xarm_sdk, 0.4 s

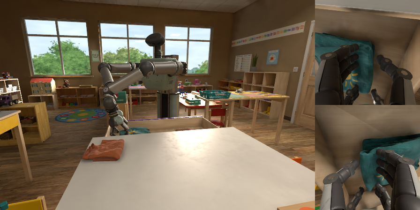R 516 17 736, -11 26 -96, -77 59 25, 37, tips 0 -28 145, 23 27 147, 0 27 147, -23 27 147. L 594 115 736, -18 20 -96, 75 -61 -26, 38, tips 0 29 145, 23 -27 147, 0 -27 147, -23 -27 147. Base. Camera 1181 869 1167, -77 -60 -23, -61 79 0
right.set_servo_cartesian([515.9, 17.2, 736.1, 165.7, 7.6, -129.3])
right.set_gripper_position(252)
right.move_thumb(0.0, -28.3, 145.5)
right.move_index(23.0, 26.8, 146.9)
right.move_middle(0.0, 26.8, 146.9)
right.move_ring(-23.0, 26.6, 146.8)
left.set_servo_cartesian([593.6, 115.3, 735.7, -164.7, -2.5, 50.3])
left.set_gripper_position(257)
left.move_thumb(0.0, 28.7, 145.2)
left.move_index(23.0, -26.8, 146.6)
left.move_middle(0.0, -27.2, 146.7)
left.move_ring(-23.0, -26.5, 146.5)
base.move(0.0, 0.0, 0.0)

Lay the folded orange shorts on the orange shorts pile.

right.set_servo_cartesian([517.5, 15.6, 763.1, 165.7, 7.6, -129.3])
right.set_gripper_position(255)
right.move_thumb(0.0, -27.6, 145.4)
right.move_index(23.0, 27.4, 146.8)
right.move_middle(0.0, 27.1, 147.0)
right.move_ring(-23.0, 25.9, 146.7)
left.set_servo_cartesian([594.6, 115.4, 761.8, -164.3, -2.1, 50.3])
left.set_gripper_position(258)
left.move_thumb(0.0, 28.9, 145.2)
left.move_index(23.0, -27.5, 146.6)
left.move_middle(0.0, -27.3, 146.7)
left.move_ring(-23.0, -26.7, 146.5)
